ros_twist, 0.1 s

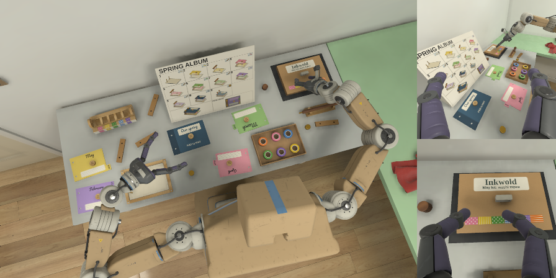R 598 -380 96, 64 1 -77, 1 -100 -1, 50, tips 0 -34 146, 0 33 147. L 327 268 339, 52 -82 -24, -83 -55 5, 126, tips 0 75 146, 0 -74 147. Base. Camera 115 177 1264, 24 -5 -97, -19 -98 1

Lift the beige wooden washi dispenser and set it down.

right_twist: {linear: {x: -0.004, y: 0.000, z: 0.002}, angular: {x: 0.00, y: 0.00, z: 0.00}}
right_gripper: {position: 0.051}
right_thumb: {thumb_x: 0.000, thumb_y: 0.000, thumb_z: 0.000}
right_index: {index_x: 0.000, index_y: 0.000, index_z: 0.000}
left_twist: {linear: {x: -0.004, y: 0.000, z: 0.001}, angular: {x: 0.00, y: 0.00, z: 0.00}}
left_gripper: {position: 0.126}
left_thumb: {thumb_x: 0.000, thumb_y: 0.000, thumb_z: 0.000}
left_index: {index_x: 0.000, index_y: 0.000, index_z: 0.000}
cmd_vel: {linear: {x: -0.028, y: 0.264}, angular: {z: -0.22}}
